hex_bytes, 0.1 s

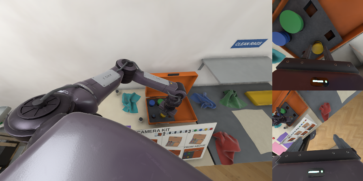R 462 198 24, 0 100 0, 85 0 -52, 110. L 207 665 255, -1 100 0, 75 1 -67, 39. Base. Head 32 54. Camera 735, 0 81 58, 100 0 0

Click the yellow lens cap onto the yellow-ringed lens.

800800800800800800000800801815800800800C2C800800800800800
